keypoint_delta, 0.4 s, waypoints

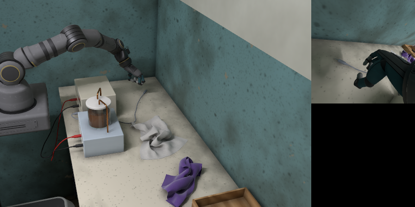R -69 762 1519, 1 98 21, 85 10 -52, 17, tips 13 18 90, 14 59 91, 5 37 62. Base. Camera 836, 2 50 87, 100 -4 0

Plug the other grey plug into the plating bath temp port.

R526539506521497511519491529t501502500i500500500m500500499 B500501500
